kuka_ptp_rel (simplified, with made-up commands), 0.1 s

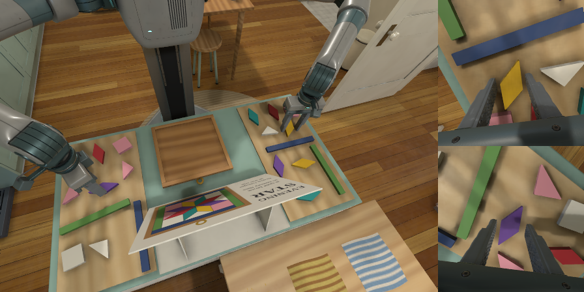R joints 96 55 -109 105 -90 76 -66, 580 -348 53, 0 0 -100, -90 -43 0, 51. L joints 101 61 -120 111 87 -69 38, 537 383 22, 0 0 -100, -20 -98 0, 51. Torso joints 707. Base. Camera 903 -82 701, -47 20 -86, 31 95 5

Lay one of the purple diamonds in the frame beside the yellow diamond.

L: PTP_REL {A1 0.00, A2 -0.06, A3 0.03, A4 -0.04, A5 0.07, A6 -0.03, A7 0.00}
L: GRIP(10.9)
